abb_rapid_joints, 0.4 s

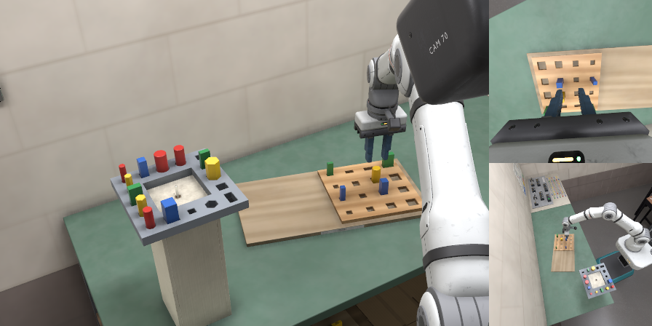R joints 34 50 74 2 54 -14, 614 -372 938, 4 0 -100, 36 93 1, 30. Torso joints 536. Camera -229 483 1738, 72 -41 -56, -54 -84 -7
MoveAbsJ [34.3,49.9,73.7,1.6,54.3,-13.8], vmax, fine, tool0;
g_MoveTo 30.1;
Set_torso [536.1];

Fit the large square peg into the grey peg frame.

MoveAbsJ [36.3,60.4,63.4,0.2,55.9,-13.9], vmax, fine, tool0;
